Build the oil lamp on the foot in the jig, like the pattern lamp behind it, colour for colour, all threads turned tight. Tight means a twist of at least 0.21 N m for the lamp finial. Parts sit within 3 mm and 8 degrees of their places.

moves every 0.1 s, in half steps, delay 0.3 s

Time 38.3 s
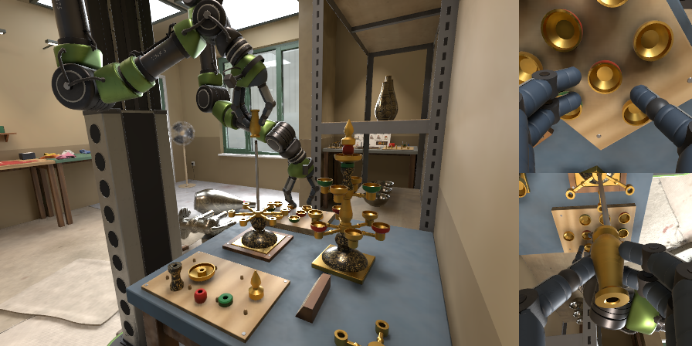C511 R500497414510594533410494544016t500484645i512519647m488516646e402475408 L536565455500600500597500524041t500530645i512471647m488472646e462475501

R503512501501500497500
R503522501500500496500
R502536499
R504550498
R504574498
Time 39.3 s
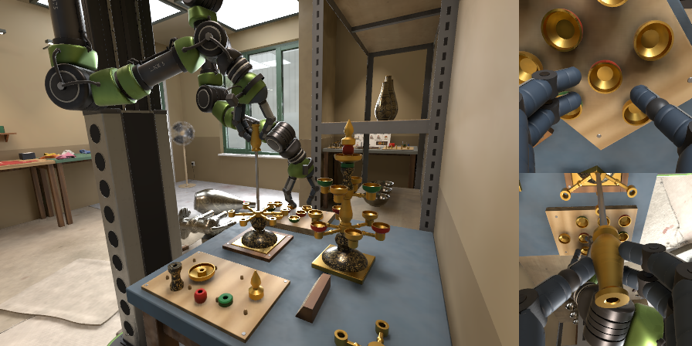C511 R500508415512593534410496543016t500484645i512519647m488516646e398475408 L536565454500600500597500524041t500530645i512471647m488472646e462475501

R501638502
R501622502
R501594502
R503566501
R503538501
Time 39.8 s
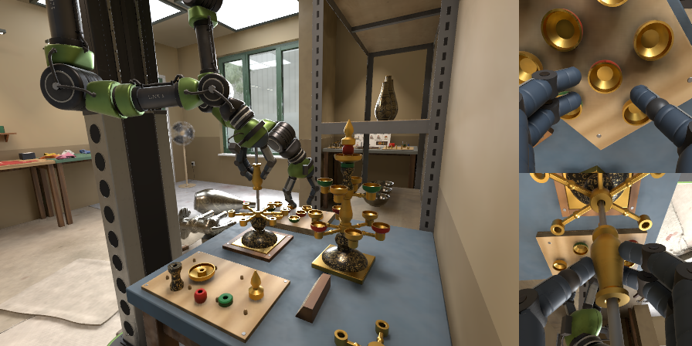C511 R500535416512593534410495543016t500484645i512519647m488516646e396475408 L536565454500600500597500524041t500530645i512471647m488472646e462475501

R503520501
hold
hold
hold
Rt500511496i500488496m500492497 L504524498
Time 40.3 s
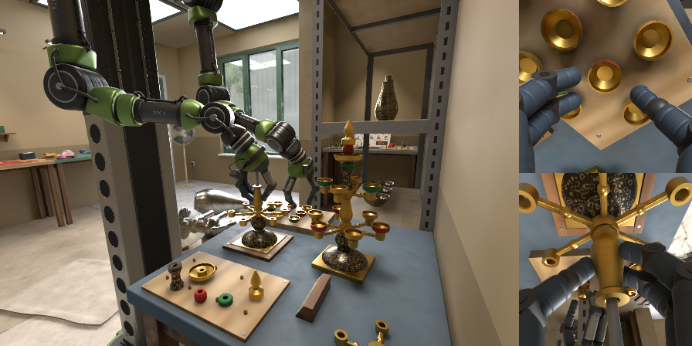C511 R500547416512593534410496543016t500484645i512519647m488516646e398475408 L536565454500600500597500524041t500530645i512471647m488472646e462475501

Rt500499500i500499500m500499500 L504540498
R503502501t500499500i500501500m500501500 L504550498
Rt500498500i500503500m500503500 L504548498t500497500i500504500m500504500
R503500501t500497500i500504500m500504500 L504536498t500489500i500511500m500510500
R503496501t500495500i500505500m500506500 L503524501t500498500i500503500m500502500
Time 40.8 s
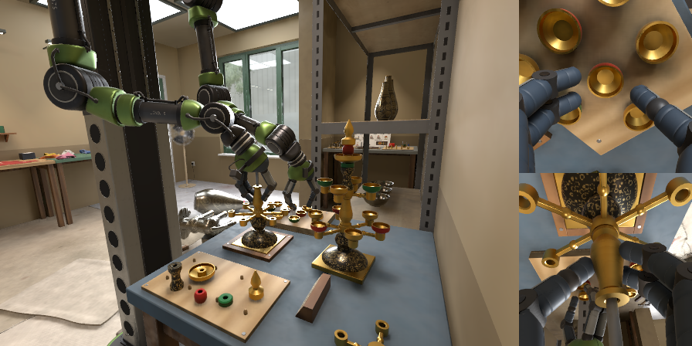C511 R500547416512593534410496543019t500482645i512520647m488517646e398475408 L536569454500600500597500524041t500530645i512471647m488472646e463475500

R503476503t500494500i500503499m500506500 L504514500t500499500i500502500m500502500
R500454500500502500500i500501499m500504500 L503510501t500499500i500502500m500502500
R481442486498514501500 Lt500492498i500507498m500506498
R457440470497528503500t500498500i500501500m500502500 Lt500487496i500510497m500509497
R441444457495540504500 Lt500487496i500510497m500510497
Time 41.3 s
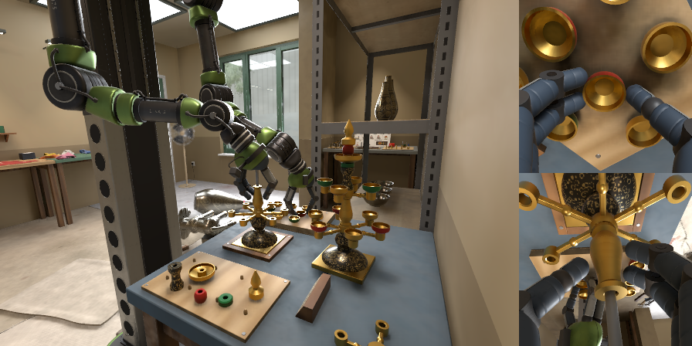C511 R500545416512593534410496543030t500476645i512525647m488523646e397475408 L536574454500600500597500524032t500526645i512477647m488476646e465475498

R432444451495544504500
R429446449493548505500
R428444448494548507500
R429446449494548507500
R428444448494548507500
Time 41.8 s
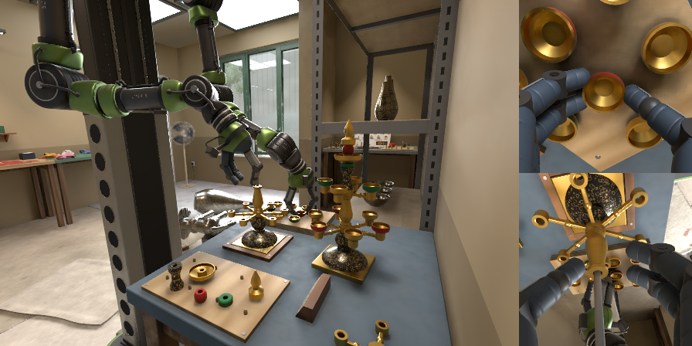C511 R490533409517594529421496561034t500474645i512525646m488525646e386474409 L536574454500600500597500524027t500523644i512479646m488478646e466475498

R429446449494548507500
R428446448494548507500
R428446448494548507500
R429446449493548505500
R429444449493548505500
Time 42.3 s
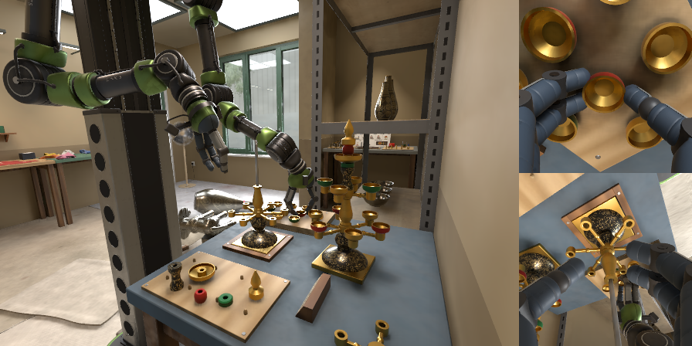C511 R475521398522596519445496584035t500474645i512525646m488525646e373470411 L536574454500600500597500524027t500523644i512479646m488478646e466475498

R429444449494548507500
R429444449494548507500
R430446451494548507500
R438454456496542506500
R450462464496536506500
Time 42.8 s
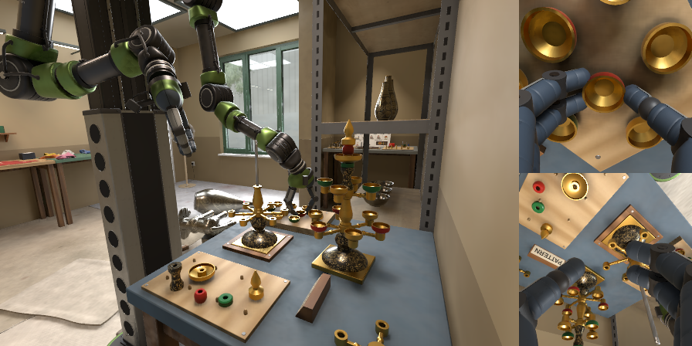C511 R460510387523597508476498597035t500474645i512525646m488525646e364466414 L536574454500600500597500524027t500523644i512479646m488478646e466475497

R468476476497524503500
hold
hold
hold
hold
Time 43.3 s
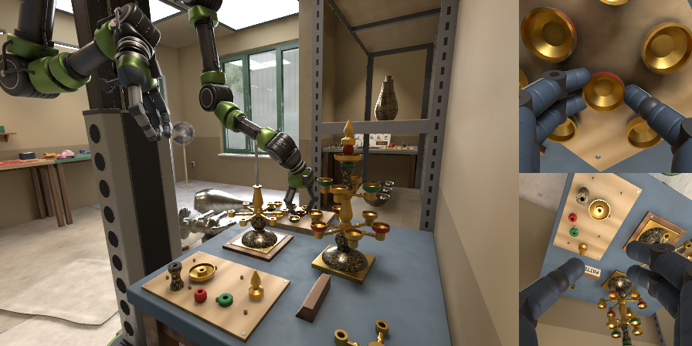C511 R449501379522598500502500600035t500474645i512525646m488525646e360464419 L536574454500600500597500524027t500523644i512479646m488478646e466475497

hold
L504474500
L497444499
L468428490
L432430483499502503500
L403434475499504503500
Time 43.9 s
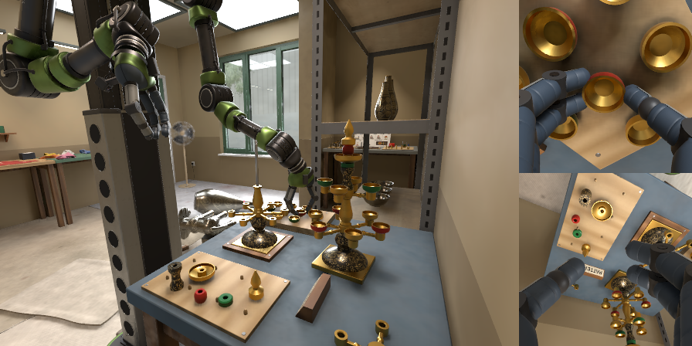C511 R449501378521598499502500600035t500474645i512525646m488525646e360464419 L536572454500600500597500524027t500523644i512479646m488478646e465475498

L391436472499506503500
L386436470501506502500
L384438471501506502500
L384438471499506503500
L384438471499508503500
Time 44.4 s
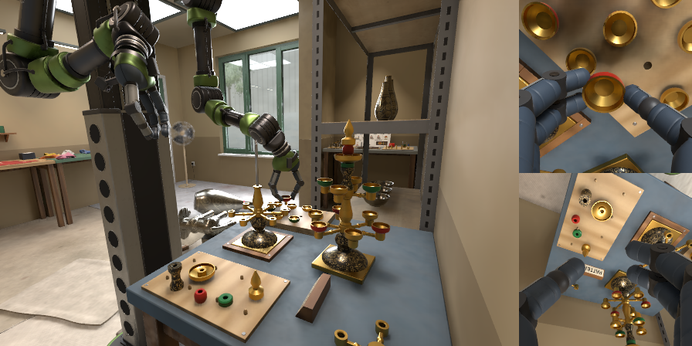C511 R449501378521598499502500600035t500474645i512525646m488525646e360464419 L521557450500600500598500522027t500523644i512479646m488478646e455475507

L385440464
L386446455499506503500
L390456440500506504500
L398466421500508504500
L413482402
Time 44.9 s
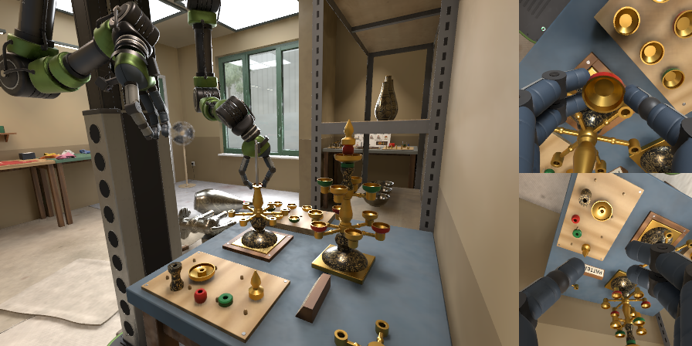C511 R449501378521598499502500600035t500474645i512525646m488525646e360464419 L494543442500600500599500517027t500523644i512479646m488478646e453473520

L431496388499506503500
L468512377499506503500
L504524375499508503500
L543532380500508504500
L567538392499508503500
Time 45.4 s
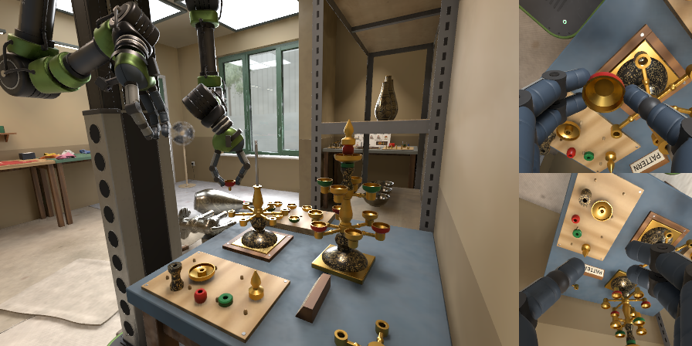C511 R449501378521598499502500600035t500474645i512525646m488525646e360464419 L478539426498600500599502513027t500523644i512479646m488478646e458474513

L575536410499506503500
L570532429
L549522456
L528512478
L512506493
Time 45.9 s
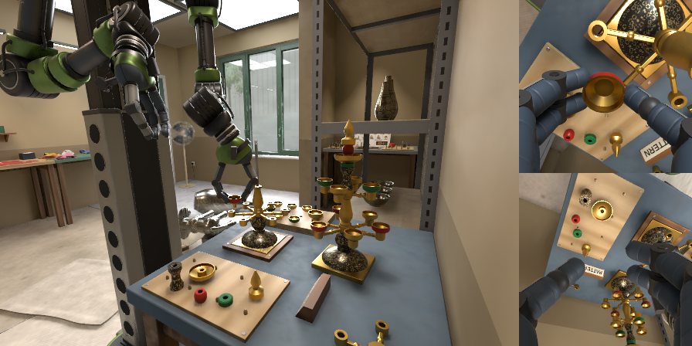C511 R449501378521598499502500600035t500474645i512525646m488525646e360464419 L487545404497600500600503508027t500523644i512479646m488478646e461474489

hold
hold
hold
L502518499501502497500
L501534497500502496500
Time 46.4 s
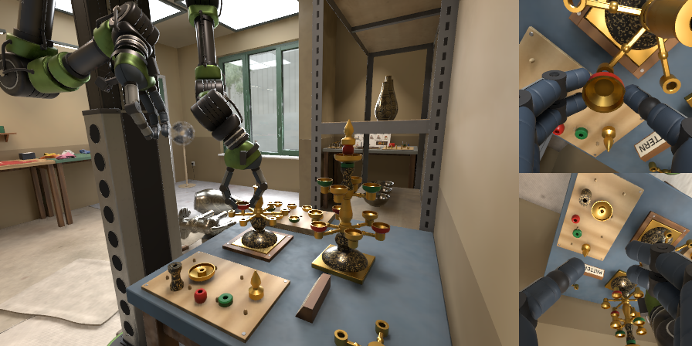C511 R449501378521598499502500600035t500474645i512525646m488525646e360464419 L491547400497600499600503508027t500523644i512479646m488478646e463473483

L501542497
L502542499
L503530501
hold
hold
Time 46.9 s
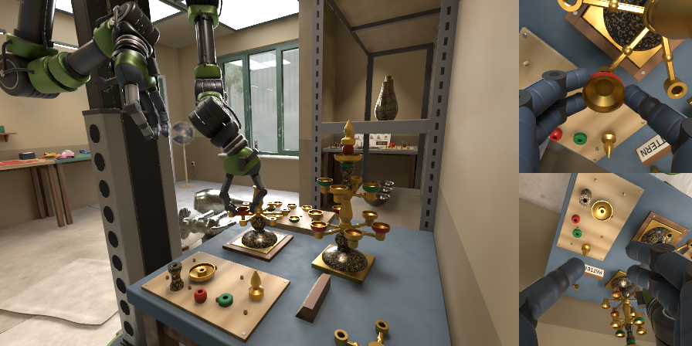C511 R449501378521598499502500600035t500474645i512525646m488525646e360464419 L491552400499600500600501507027t500523644i512479646m488478646e463472481

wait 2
L503502501t500495499i500505499m500505499
Lt500501500i500501500m500501500
L503500501t500502500i500498500m500499500
Lt500502500i500497500m500497500
L504500500t500503500i500496500m500496500
L504494500t500503500i500496500m500496500
L504464498i500496500m500497500
